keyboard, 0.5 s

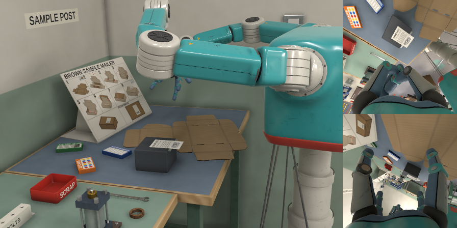R -40 368 1525, -44 69 -58, 74 -9 -66, 126, tips 0 -73 123, 72 0 123, 0 72 123, -72 0 123. L -44 269 1182, 0 100 0, 46 0 89, 0, tips 0 -24 79, -13 0 94, 0 1 108, -97 0 107. Base. Camera 554, -1 30 95, 100 4 0

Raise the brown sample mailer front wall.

R> d29 f23 w76 i18 q1 l10
